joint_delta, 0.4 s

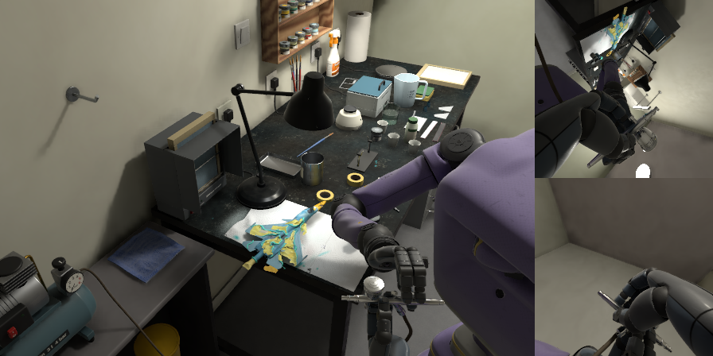R joints 69 20 -53 111 -4 -9 66, 540 71 353, 43 89 -17, 10 14 98, 4, tips 18 32 105, 26 51 106, 7 51 107. L joints 84 23 -62 62 -4 84 -81, 580 57 345, -23 -46 86, 45 73 52, 7, tips 17 -28 105, 26 -51 107, 7 -51 107. Torso joints 204. Camera 905 391 891, -32 -75 -58, -91 40 -2

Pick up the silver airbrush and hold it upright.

R500500500501500500500496t501500500i500499500m500499500 L500500500500500500500493t504470485i500521488m500512494
